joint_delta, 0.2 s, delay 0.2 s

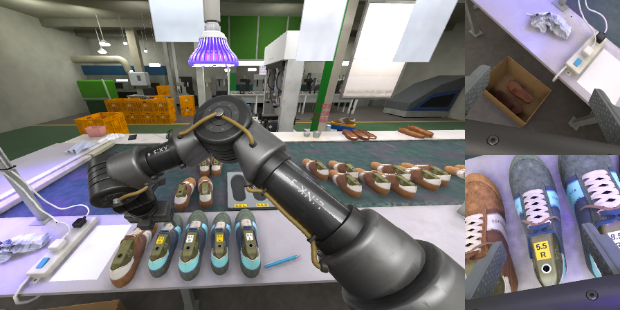R joints 117 -14 -117 82 -71 10 26, 568 29 145, 36 -14 -92, -37 -93 0, 84. L joints 45 105 -21 140 -65 -15 -35, 427 511 273, 78 11 -62, 18 -98 6, 110. Torso joints 686. Base. Head -24 26. Camera 134 -37 578, 82 -36 -44, -41 -91 0

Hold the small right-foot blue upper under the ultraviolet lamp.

R430476461470526441501500 L500500500501500500500500 B500500500
